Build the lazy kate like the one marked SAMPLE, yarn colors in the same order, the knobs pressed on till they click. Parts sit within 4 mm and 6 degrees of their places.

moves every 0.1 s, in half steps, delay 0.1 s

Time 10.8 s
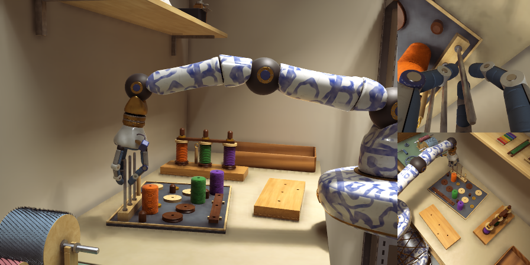C508 R452573516486599501401486500014t500485646i513507646m487508646e542501511

Rt500505500i496498500m504498500
Ri496498500m504498500
Rt500505500i496498500m504498500
Rt500501499i499499499m501499499
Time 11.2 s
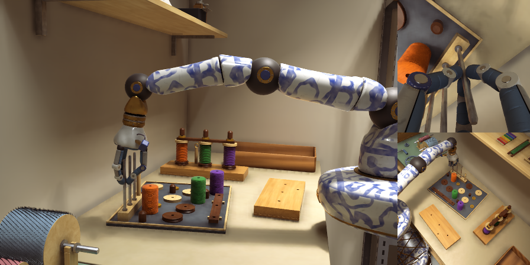C508 R452573516486599501401486500006t500490647i510506647m490506647e542501511

Rt500505497i493496496m507496496
Rt500510494i487492491m513492491
R500496500t500513493i484491489m516491489
R500480500m515491490
R500460500t500511494i485492491
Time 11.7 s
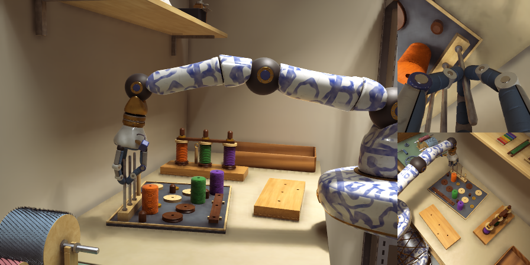C508 R452573516486599501401486500003t500491646i509505646m492505646e542501511

R502444501
R504430502501500503500
R515416505500500504500
R534410508500500504500
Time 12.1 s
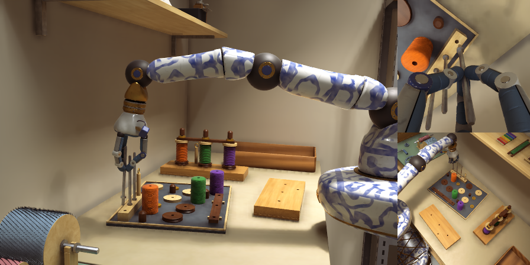C508 R452563516485599501401485500003t500491646i509505646m492505646e543496511

R562426514500500504500
R585452520
R601482524501500498500
R606504527500500496500
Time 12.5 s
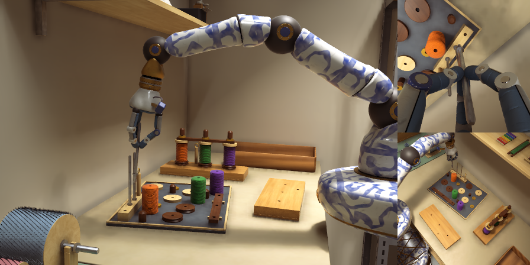C508 R463548519481598501402481500003t500491646i509505646m492505646e555471513

R606516527499500493500
R606518527
R604518526501500494500
R606518527501500494500
